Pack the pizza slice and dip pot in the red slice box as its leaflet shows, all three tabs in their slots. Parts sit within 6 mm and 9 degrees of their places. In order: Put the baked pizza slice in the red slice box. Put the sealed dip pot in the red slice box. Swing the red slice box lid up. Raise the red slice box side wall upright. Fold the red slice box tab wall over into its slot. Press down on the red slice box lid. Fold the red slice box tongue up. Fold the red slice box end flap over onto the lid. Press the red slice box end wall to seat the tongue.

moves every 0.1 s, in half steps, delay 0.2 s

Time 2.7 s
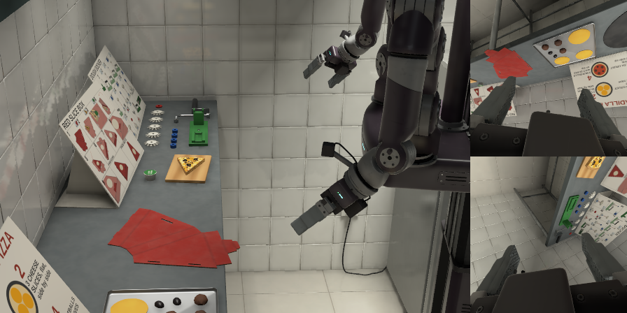C524 R568661751445574540417459462094e607555702 L538668537435573520451480415094e584561546

hold
R500494500 L500494500
R500480500e500482498 L500480500e500480502
R500464500e500464500 L500462500e500464502
R500452502e500454498 L500452500e501454504
R500450502e501454494 L500450502e503454506
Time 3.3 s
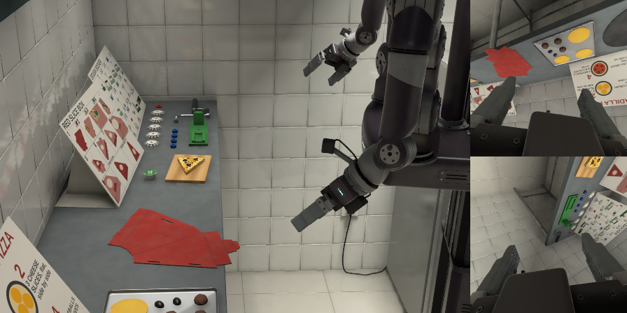C524 R568657751445574540417459462094e607554701 L538665537435573520451480415094e584559547

R500454502e501456496 L500452502e500454502
R500464500e499462508 L500464500e497462492
R500482500e498476512 L500484500e496480488
hold
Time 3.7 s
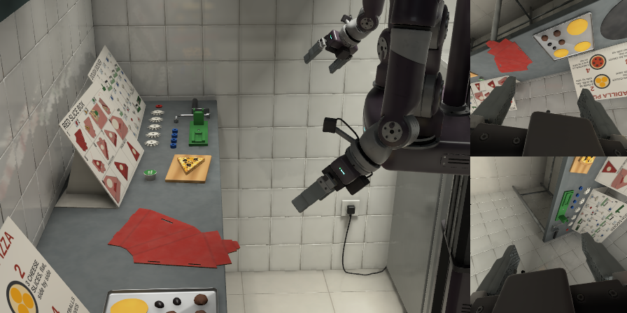C524 R568647751445574540417459462094e607544700 L538655537435573520451480415094e584549548

hold
hold
hold
hold
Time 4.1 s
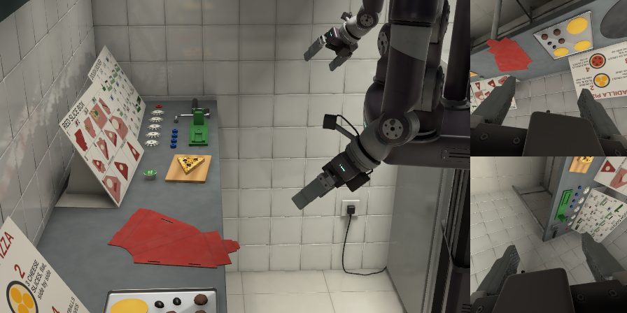C524 R568646751445574540417459462094e607541702 L538654537435573520451481415094e584547546

B504496505
L500498500 B512489516
B522481529
B532473540
B540467549
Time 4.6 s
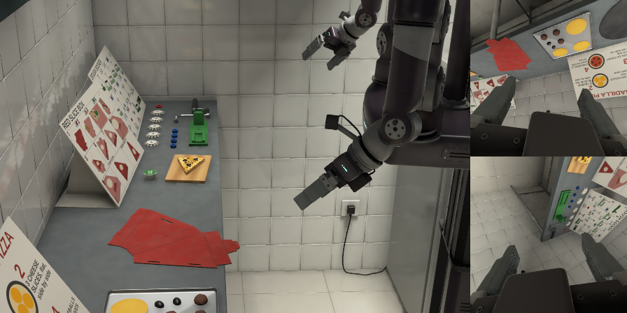C524 R566646751445573539418459461094e604541704 L538654536435573520452481414094e584547548

B545463556
B548460560
B548460561
B545463557
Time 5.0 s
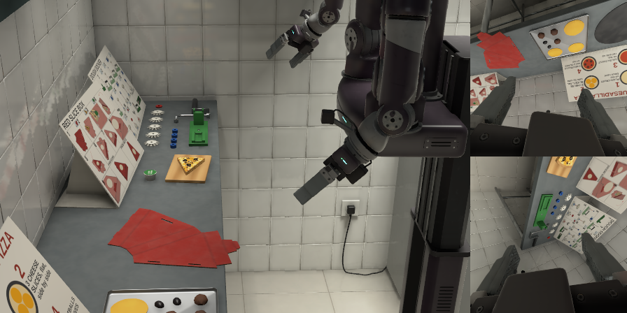C524 R532646759440574530424459450094e579541716 L537654542433573510465480408094e581547559

B541467551
B534472542
B524479532
B514487519
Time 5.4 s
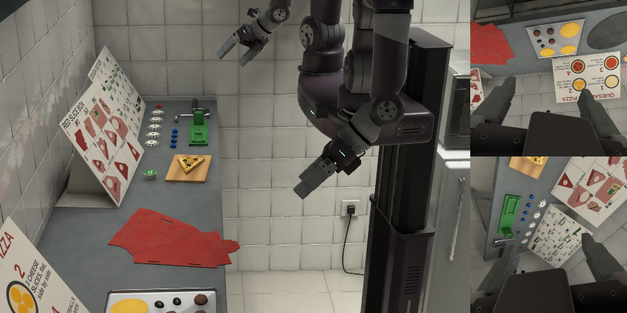C524 R498646761436574521433459439094e548541726 L536654547432573499480480404094e576547571

hold
hold
hold
hold
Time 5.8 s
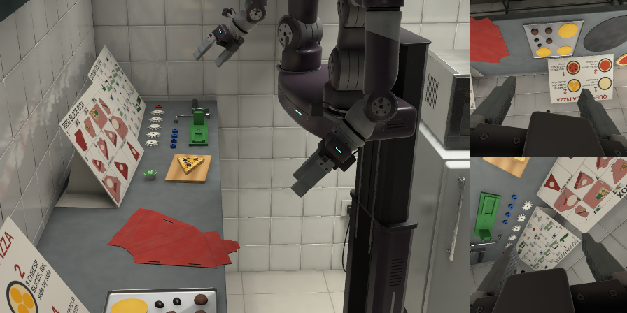C524 R479647759435574516438459433094e536541728 L534654550433574494488480403094e574547575

hold
hold
hold
hold
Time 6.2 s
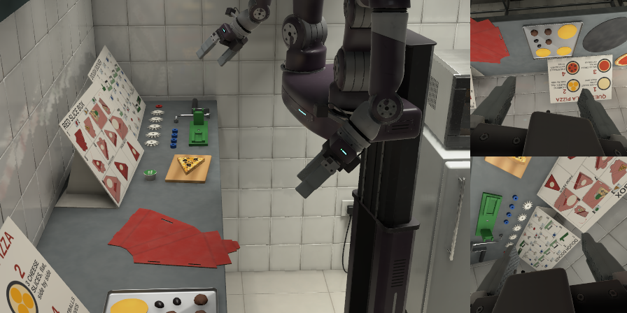C524 R481646758434574516438459433094e536541728 L536654549432573494488481403094e574547575

R504498499
hold
R497510497490504499500
R484538490463510498500
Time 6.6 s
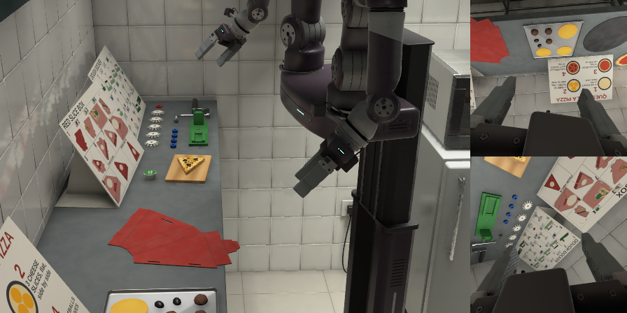C524 R480646759434574516438459433094e536541728 L535654549432573494488480403094e574547575

R473562485441516497496
R471576484432518492500
R474582483431518486500
R477588479433516478500
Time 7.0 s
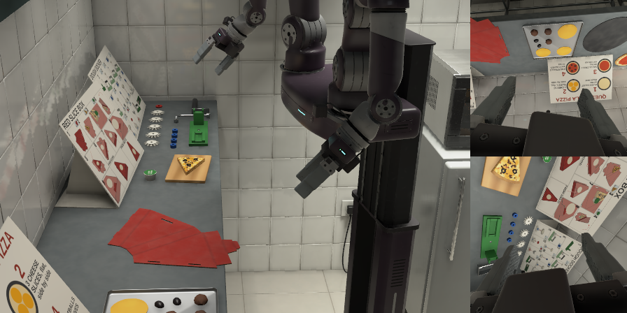C524 R478653756436577502433446450091e529545738 L535654549432573494488481403094e574547575

R479596476436514468496
R481606476443512458500
R481614478453510450500
R482622481465508445500
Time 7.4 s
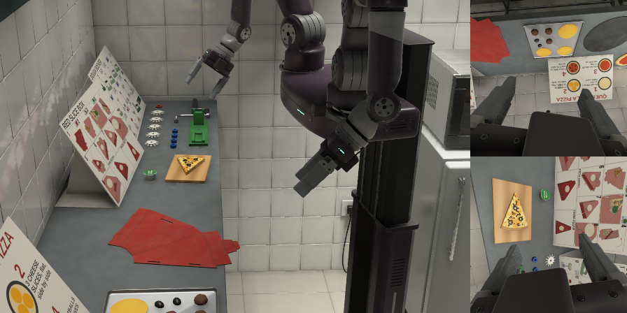C524 R472673752448580470419442488086e514561756 L535654549432573494488480403094e574547575

R483624485480506443496
R485628488493506440500
R489606493503504449500
R495554497507502473500
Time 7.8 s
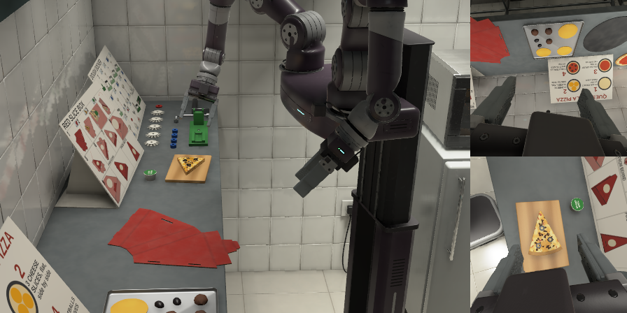C524 R467699749478584450403478505082e497586763 L535654549432573494488480403094e574547575

R498514499
hold
R504496499
hold
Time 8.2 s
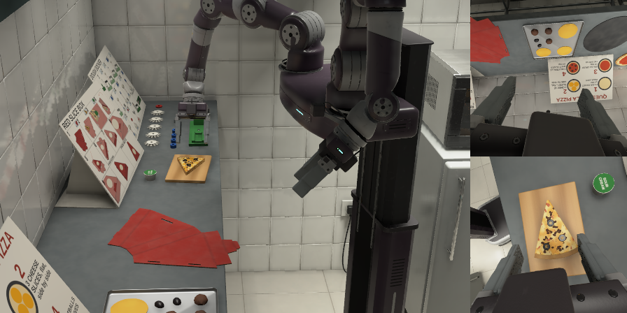C524 R465713748497587451400501507082e489600759 L534654549433574494488480403094e574547575

hold
hold
R500498500
R500496500
